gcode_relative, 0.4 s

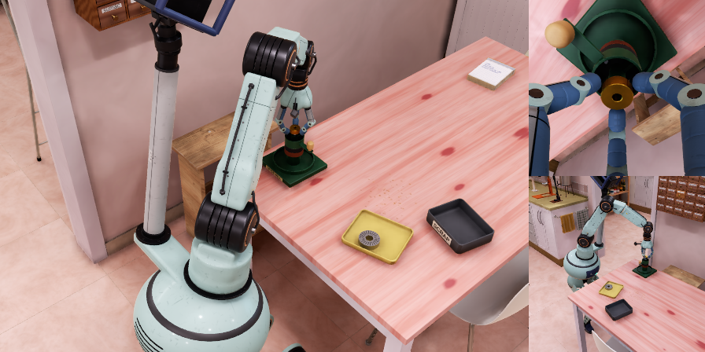R 403 255 890, 0 0 -100, -25 97 0, 35, tips 0 -25 147, 22 12 146, -21 13 147. Base. Camera -628 -840 2056, 48 57 -67, 77 -64 0

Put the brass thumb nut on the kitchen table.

G91 G1 X0.0 Y0.0 Z0.0 A0.0 B-0.1 C-44.7 S34.8
